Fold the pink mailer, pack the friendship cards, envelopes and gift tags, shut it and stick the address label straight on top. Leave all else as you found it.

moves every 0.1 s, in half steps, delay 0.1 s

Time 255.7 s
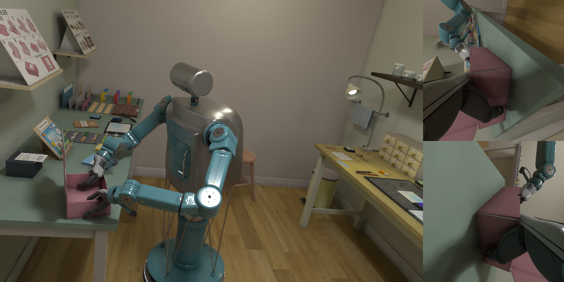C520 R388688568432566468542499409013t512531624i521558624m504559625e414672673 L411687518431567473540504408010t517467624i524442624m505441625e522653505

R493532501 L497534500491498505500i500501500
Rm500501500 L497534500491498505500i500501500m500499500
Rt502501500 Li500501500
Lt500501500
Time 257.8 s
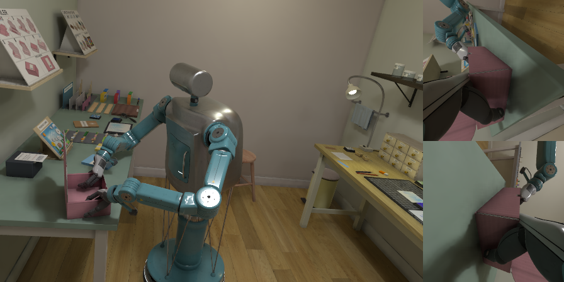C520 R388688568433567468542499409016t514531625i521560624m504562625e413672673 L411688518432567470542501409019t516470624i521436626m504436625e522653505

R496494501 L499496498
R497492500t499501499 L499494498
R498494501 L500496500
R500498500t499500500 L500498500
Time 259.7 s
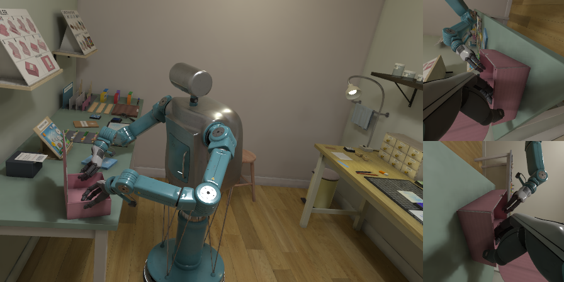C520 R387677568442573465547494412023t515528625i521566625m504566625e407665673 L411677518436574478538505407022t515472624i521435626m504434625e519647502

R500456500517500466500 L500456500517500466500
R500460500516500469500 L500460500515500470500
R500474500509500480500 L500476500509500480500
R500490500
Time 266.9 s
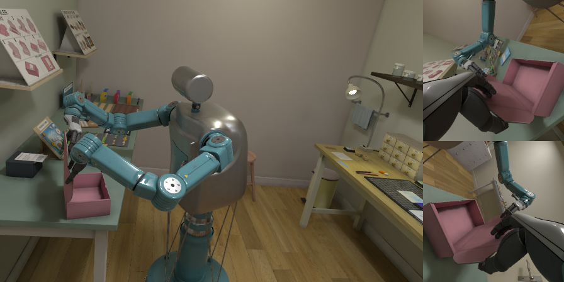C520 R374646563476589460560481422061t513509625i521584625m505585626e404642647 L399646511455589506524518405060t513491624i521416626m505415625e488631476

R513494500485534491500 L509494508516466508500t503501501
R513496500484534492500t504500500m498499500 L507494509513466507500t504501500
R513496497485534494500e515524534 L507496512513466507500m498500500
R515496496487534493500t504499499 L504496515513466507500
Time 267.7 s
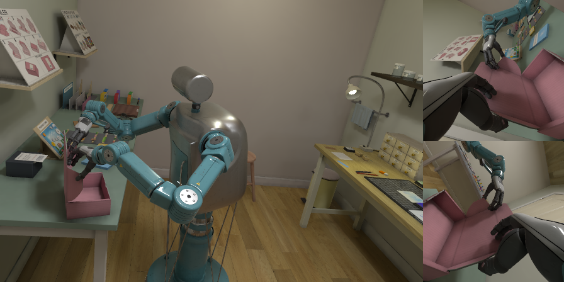C520 R379644562465583457515460410061t514507624i521584625m503582624e410653658 L401644516444583499561540432054t514488624i521420626m504418625e502636471

R523496468491526495500m500504501 L490496539512476506500t502498500m500501500
R524498466493516495500m500505501 L487498538508484504500t502503500i500495500m500497500
R511500494496508498500t505502500 L500498510504492502500t502503500
R492502529t504503500m500505501 L520500477
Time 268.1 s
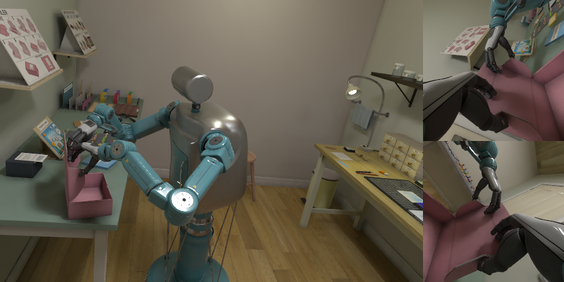C520 R383643556460581457500453412062t515507624i521584625m504583625e413658654 L399643523442581496569547445058t513491624i521418626m504418625e499641473

R483502549 L530500458t503501500
R487502554 L536502459
R503502559t501502500 L549502469t502500500
R523500564t500501500m500499500 L565500479t500499500
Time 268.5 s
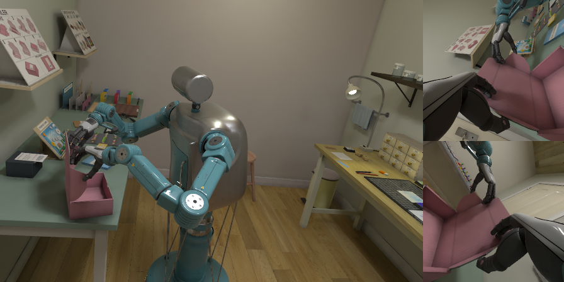C520 R381643567460581457499453412061t518510624i521584625m504587626e414658662 L406644515442581496570547446061t516492624i521416626m504416625e507639470

R540500566t497500500m500498500 L578500492
R546500561t497499500 L577500500t499499500
R533500538m500498499 L548500503
hold
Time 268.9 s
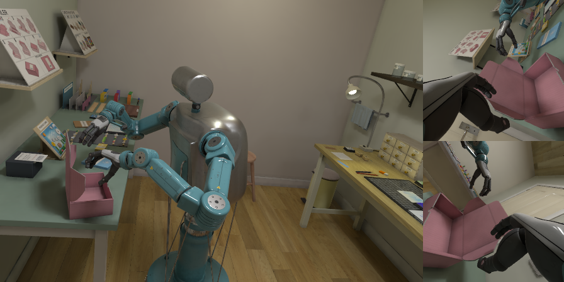C520 R389643579460581457499453412060t516510624i521584625m504586626e420657677 L421643513442581495569547446061t516492624i521416626m504416625e523636466

Rm500499500
hold
R500500500 L501500502
Rt499494500i500508499m500503500
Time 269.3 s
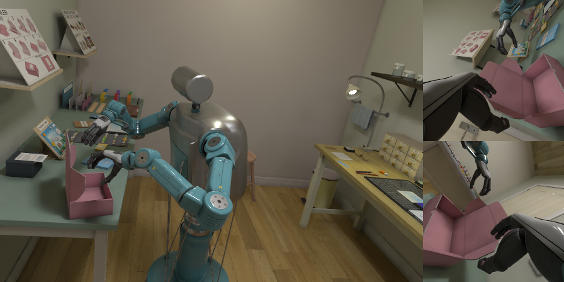C520 R390643580460581457499453412060t516510624i521584625m504585625e420657679 L422643513442581496570547446061t515491624i521416626m504416625e525635466

Rt498479498i500523494m500516497
Rt499466492i500532490m500528493
Rt501466486i500536484m500536487
Rt500475485i500524486m500531485
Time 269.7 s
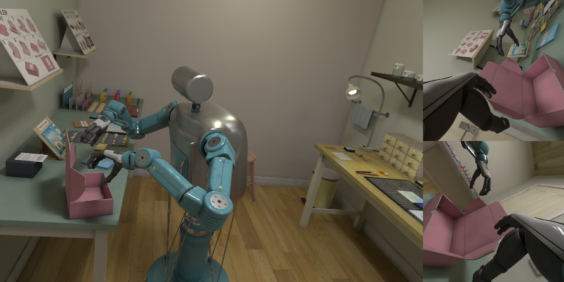C520 R390643580460581457499453412096t514484621i521611618m504606621e420657679 L422644513442581496570547446061t515491624i521416626m504416625e525635466

Rt499487489
Rt500494495
Rt501497497
R499504506502500499500t501503503i500498503m500497503 L503502498500500497500
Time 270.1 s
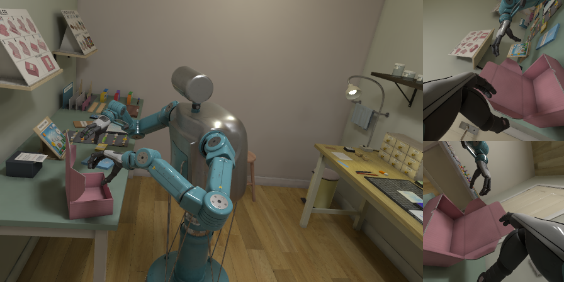C520 R390643580460581457499453412096t515465608i521629607m504630608e420657679 L422644513442581496570547446061t515491624i521416626m504416625e525635466

R496522537509502495500t500503502i500499502m500499501 L527512489502504486500
R492542567517504492500t500511507i499493504m500496501e529486562 L552524482504506473500
R494552582519504492500t500502502i500497503m500497503 L565530482507508467500
R493554585521504491500t500506503i500494503m500496502 L565532482508510465500
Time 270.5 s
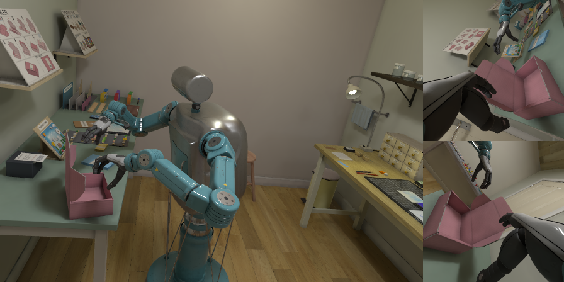C520 R389649590463586464496460408096t515471612i521625610m504627610e423655685 L429647511453588499574539444061t515491624i521416626m504416625e530632465

R493556585522506493500t500496498i500501500m500500501 L564532477508510465500
R492554583522506493500t500503502i500497502m500498501 L562532479508508465500
R492554583521504491500t500512506i500492504m500495502e541462557 L557528482505508468500
R490554584521504491500t500497499i500501500m500500501e540466547 L550526486506508472500
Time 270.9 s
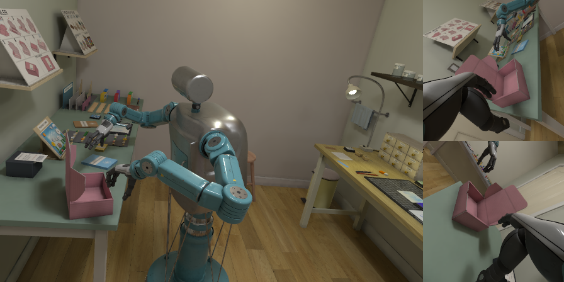C520 R388661608467592479491475404096t515472613i521623612m504625612e433648700 L444654507476597506577523441061t515491624i521416626m504416625e538626464

R492556583521506491500t500494496e540474540 L535518490504506479500
R492554583522506493500e536484530 L522512493503504488500
R494550576521504491500 L510506497501502494500
R494542566518504493500 L503502500500500497500
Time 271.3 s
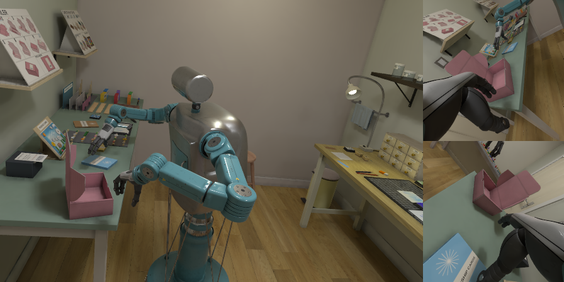C520 R387673626472596494486490402096t515469611i521624612m504625613e441642709 L451658505488599509577515438061t515491624i521416626m504416625e541624465

R496532547512504496500
R497520528508502497500
R499508511
hold
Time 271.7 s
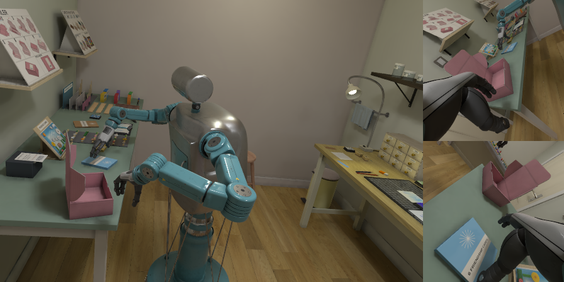C520 R386679635476597501484497401096t515469611i521625612m504625613e446643711 L451658505489599509577514438061t515491624i521416626m504416625e541624465

hold
R498524504t500501502i500497503m500497503
R498548507t500507505i500491506m500491506
R498552504t500511507i500487509m500487509 L500500500
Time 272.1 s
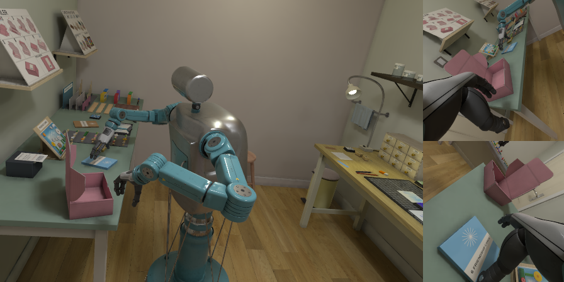C520 R386682636476597502484498401096t515469612i521623613m504624614e447644711 L451658505489599509577514438061t515491624i521416626m504416625e541624465

R498542501t500510506i500487508m500487508
R500530500t500507504m500493504
R500520500t500504502i500494503m500495503
R500512500t500504502i501500500m500497502
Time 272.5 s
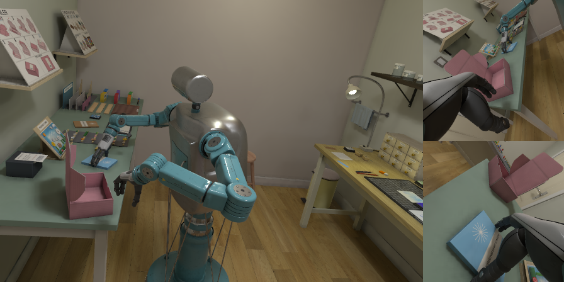C520 R386690636476597501484497401096t515481619i521610622m504611623e449647710 L451658505489599509577514438061t515491624i521416626m504416625e541624465

Rt500503502i500498501m501500500
Rt500498498i500495502m500499500
Rt500503500i500491503m500497500
Rt500510502i500487504m500494501
